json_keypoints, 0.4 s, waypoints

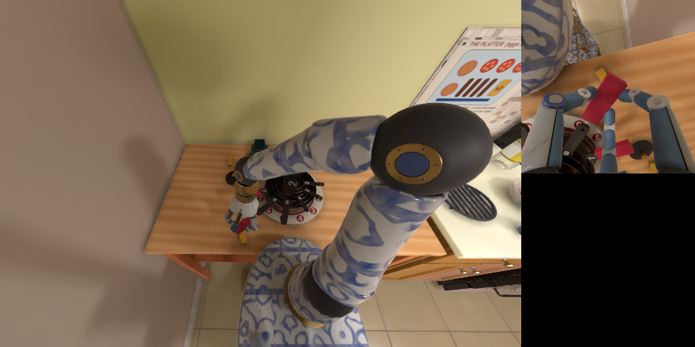R 260 216 119, -15 14 -98, 69 72 0, 34, tips 0 -27 147, 18 15 145, -20 14 145. Base. Head 0 52. Camera 16 151 707, 62 0 -78, 0 -100 0
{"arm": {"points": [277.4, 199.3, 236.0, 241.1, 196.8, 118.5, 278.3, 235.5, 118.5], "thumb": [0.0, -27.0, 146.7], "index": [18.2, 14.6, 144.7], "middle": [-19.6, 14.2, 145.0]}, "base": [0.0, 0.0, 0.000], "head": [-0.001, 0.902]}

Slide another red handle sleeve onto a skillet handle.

{"arm": {"points": [304.1, 182.7, 230.2, 269.3, 180.2, 113.8, 295.8, 208.2, 111.6], "thumb": [0.0, -8.8, 139.1], "index": [6.1, 2.6, 137.7], "middle": [-6.6, 2.4, 138.0]}, "base": [0.0, -0.1, 0.000]}
